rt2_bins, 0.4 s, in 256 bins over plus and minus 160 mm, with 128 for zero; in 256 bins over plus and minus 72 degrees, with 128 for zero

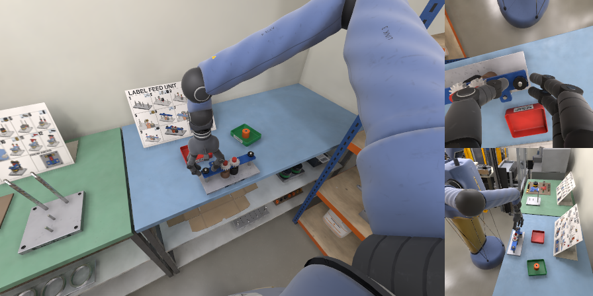R 600 -114 104, -1 0 -100, 17 98 0, 40, tips 0 -32 176, 15 30 178, -15 30 178. Base. Camera 135 -31 673, 68 -23 -70, -32 -95 0

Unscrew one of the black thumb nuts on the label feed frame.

0 128 128 125 128 128 128 187 128 128 128 128 128 128 128 128 128 128 128 128
